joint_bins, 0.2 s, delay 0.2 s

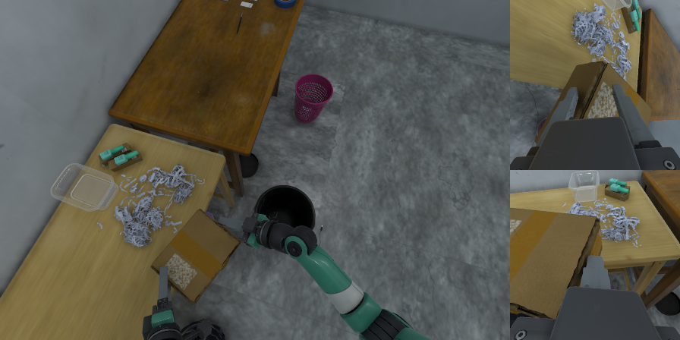R joints -15 -4 94 42 -43 -41, 382 23 911, 58 64 -50, 67 -73 -15, 0. L joints 3 -30 128 1 -50 70, 298 213 932, 75 3 -66, 64 -30 71, 49. Torso joints 376. Base. Head -24 69. Camera 251 -22 1587, 33 -15 -93, -41 -91 0

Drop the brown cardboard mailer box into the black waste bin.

126 129 127 127 130 130 0 132 129 128 132 127 122 152 128 110 100 111 128 128
